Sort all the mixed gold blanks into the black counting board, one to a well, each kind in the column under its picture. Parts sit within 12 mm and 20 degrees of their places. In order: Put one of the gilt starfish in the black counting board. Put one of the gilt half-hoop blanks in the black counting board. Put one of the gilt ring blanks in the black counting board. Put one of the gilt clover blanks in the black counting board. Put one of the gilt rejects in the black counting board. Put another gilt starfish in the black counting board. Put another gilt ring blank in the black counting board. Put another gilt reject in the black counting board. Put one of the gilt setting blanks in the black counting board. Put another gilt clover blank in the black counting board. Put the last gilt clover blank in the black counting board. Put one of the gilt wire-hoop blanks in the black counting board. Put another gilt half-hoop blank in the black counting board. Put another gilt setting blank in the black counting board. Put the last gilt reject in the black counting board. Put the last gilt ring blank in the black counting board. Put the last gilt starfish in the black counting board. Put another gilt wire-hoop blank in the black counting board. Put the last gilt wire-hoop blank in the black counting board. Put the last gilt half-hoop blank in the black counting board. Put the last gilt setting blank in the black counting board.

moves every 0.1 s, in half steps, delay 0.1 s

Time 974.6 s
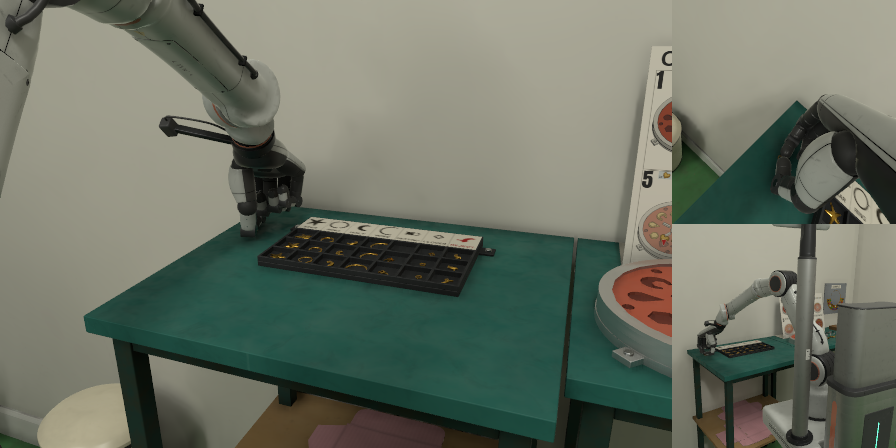C520 R461587484493600502515499599000t525555654i526578656m509561599r486557589l470556579e444484356

R501496498m500500496r500501496l500501497
R501490498m500500496r499501496l500501497
R501484496
R501486496t500504498m500501496r499501496l500501497
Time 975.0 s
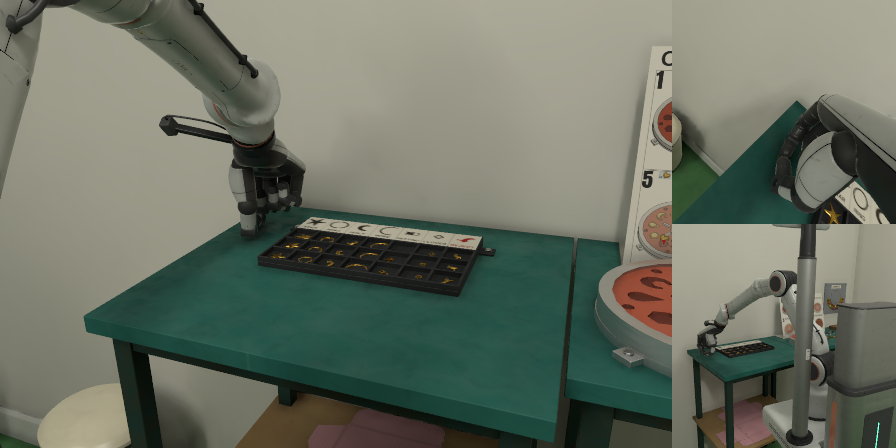C520 R461586484493600502515499599000t525556654i526578656m509561594r486558584l470557576e444484356

hold
hold
Rm500502498r500502499l500501499
R504494499
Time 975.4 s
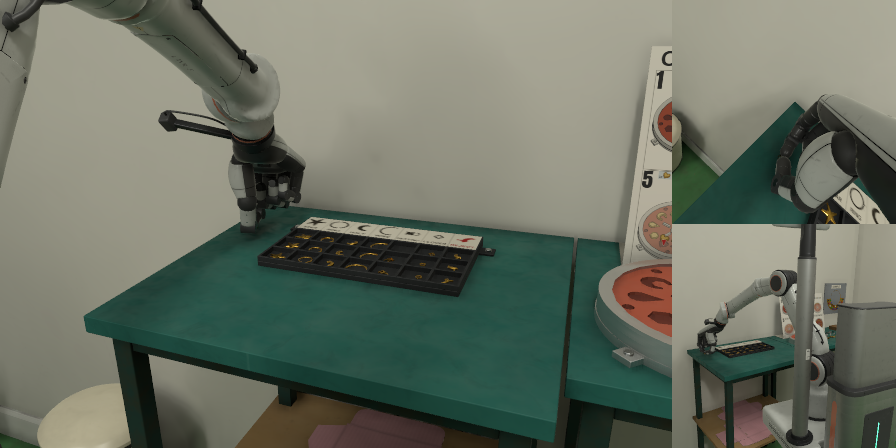C520 R461585484493600502515499599000t525556654i526578656m509562590r486558581l469558573e444483355

R521482501
R542472503500502500500r500502499
R570478500
R592492495500502500500
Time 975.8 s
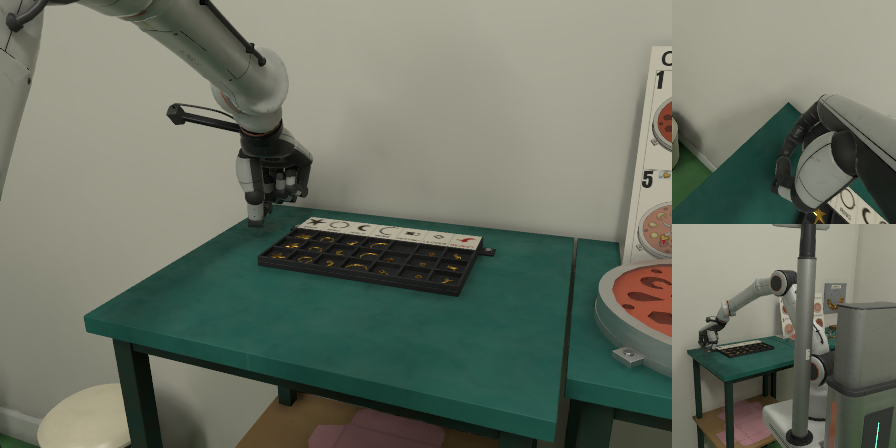C520 R467581485493600502516499599000t525556654i526578656m509564589r486561580l469559572e447484356

R608498478
R616498462500502500500
R614496454502502499500
R613498450502502499500
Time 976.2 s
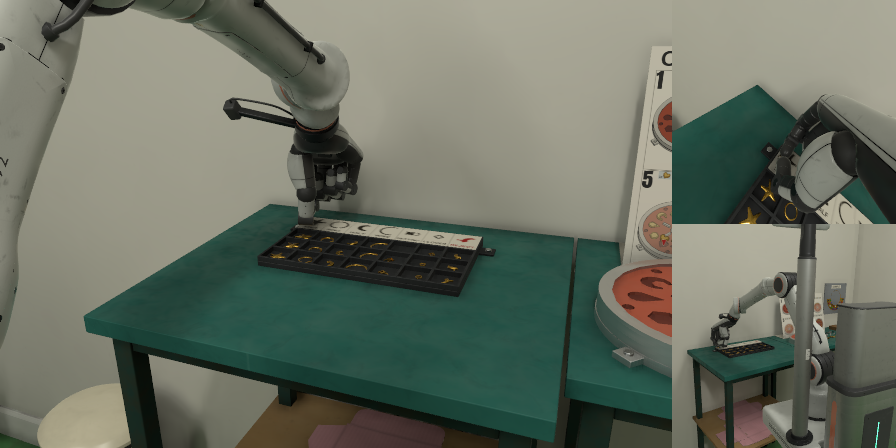C520 R488581481493600502517500599000t525556654i526578656m509564589r486561579l469559572e453486355

R613498450500502500500
R611498449
R597498446499504498500
R578500443
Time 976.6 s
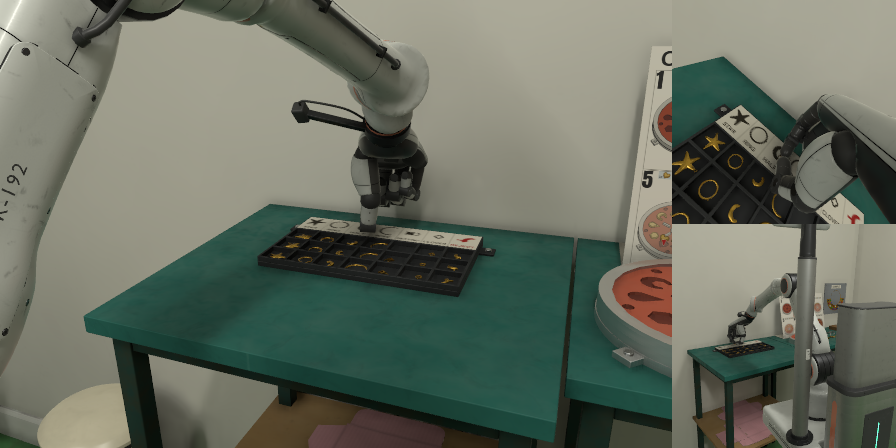C520 R515581469493600502518499598000t525556654i526578656m509564589r486561579l469559572e464487351

R544498445
R515498447498502501500
R496498453
R491500465499502498500
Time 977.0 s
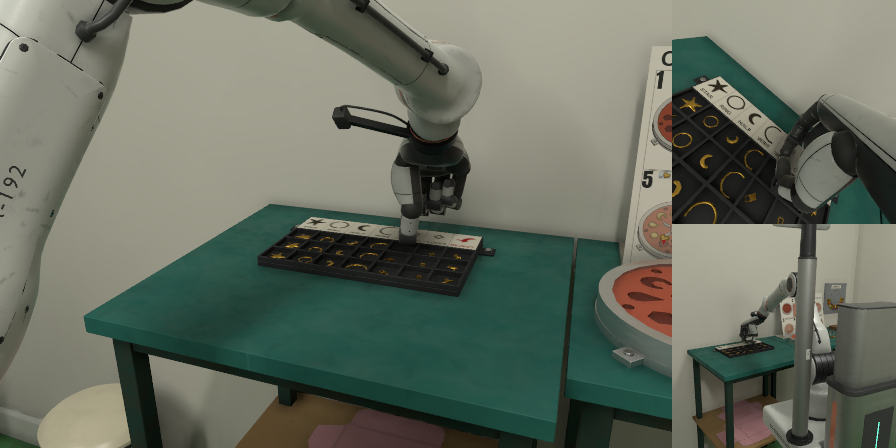C520 R523581458493600503520499598000t525556654i526578656m509564589r486561579l469559572e464485347

R493506481
R496510493
R499508498
hold
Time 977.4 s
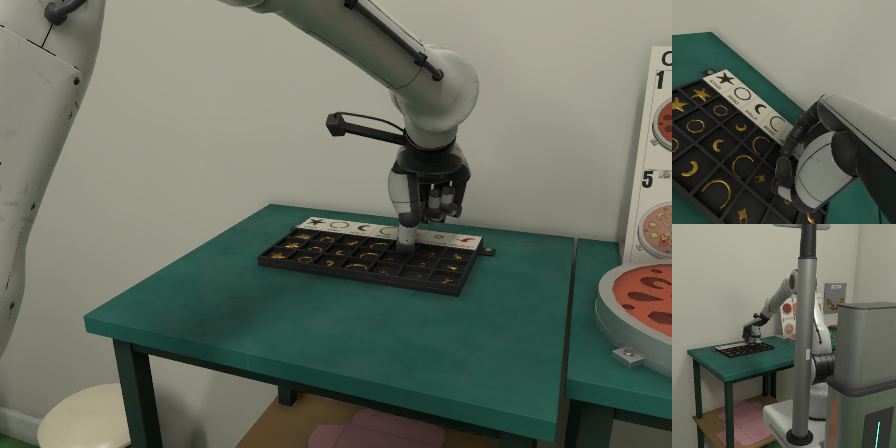C520 R522582454494600503521499598000t525556654i526578656m509564589r486561579l469559572e463483344

hold
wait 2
R498498501
hold
hold
